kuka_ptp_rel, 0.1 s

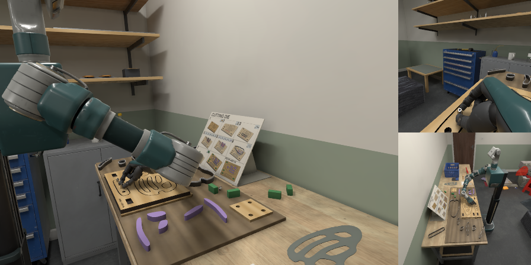R joints 56 17 -93 86 130 -60 -54, 266 160 52, -69 12 -72, -23 90 36, 1, tips 15 35 124, 16 57 126, 7 44 68, -10 41 60, -22 40 54. Torso joints 819. Base. Camera 108 -782 416, 46 87 -19, 88 -48 -5

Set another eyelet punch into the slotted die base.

PTP_REL {A1 0.89, A2 -0.35, A3 -0.67, A4 0.24, A5 -0.79, A6 0.34, A7 1.72}
GRIP(0.5)
